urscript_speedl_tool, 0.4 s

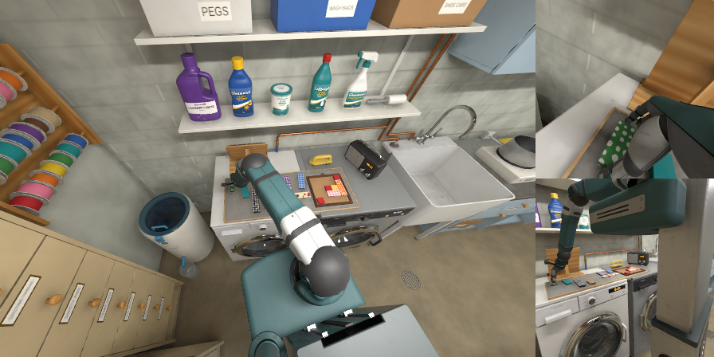R -232 932 657, -33 94 -4, -12 0 99, 58, tips 15 -3 125, 15 96 125, 6 44 74. Base. Camera 958, 0 79 61, 100 0 0

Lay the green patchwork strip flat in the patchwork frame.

speedl(in_tool([0.000, 0.000, 0.000, 0.00, 0.00, 0.00]), a=5)
rq_move(124)
set_thumb([0.000, 0.003, 0.000])
set_index([0.000, -0.004, 0.000])
set_middle([0.000, 0.000, 0.000])
set_base([0.000, 0.000, 0.000])
